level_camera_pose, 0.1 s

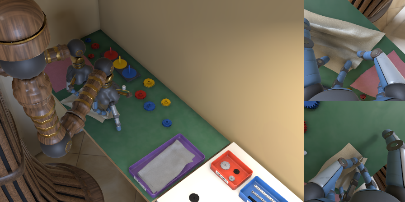R -164 1480 1231, 1 100 0, -88 1 -48, 0, tips 0 2 176, 115 0 177, 0 21 176, -116 0 177. L -300 1494 1362, 0 100 0, -85 0 -52, 30, tips 0 25 179, 146 0 157, 0 -25 179, -146 0 158. Base. Camera 2297, 2 75 66, 100 -3 0
R459870558501600500412501452000t500500500i500500500m500500500r500500500 L425873591500600500415500448030t500500500i500500500m500500500r500500500 B500500500

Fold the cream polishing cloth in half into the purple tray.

Rt500506496i501500500m500487493 L425874591499600500415500448030i500500501
